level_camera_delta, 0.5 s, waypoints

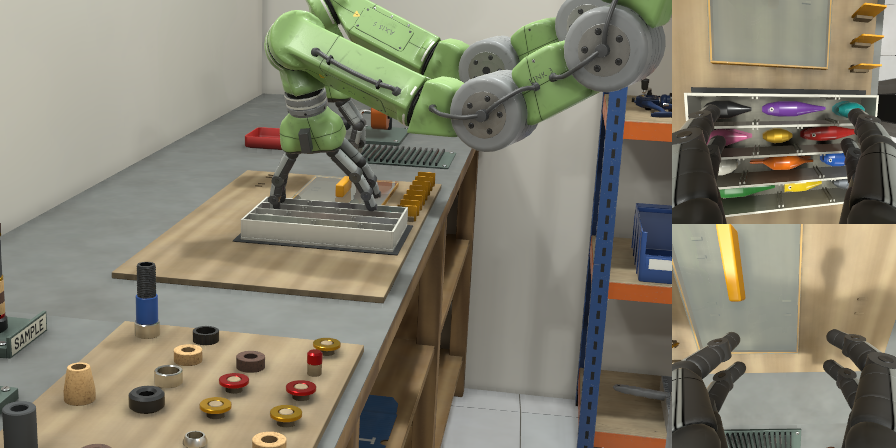R -10 393 1917, 0 100 0, -98 0 20, 89, tips 18 -53 147, 18 52 146, -18 52 147, -18 -52 147. L -6 408 1632, 18 95 26, 97 -12 -22, 126, tips 18 74 147, 18 -74 147, -18 -74 147, -18 74 147. Base. Camera 1262, 1 26 96, 100 -3 0

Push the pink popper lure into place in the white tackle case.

R500500500500500499501t500500500i500500501m500500500r500500500 L507498498500500500500t500500500i500500500m500500500 B500500500
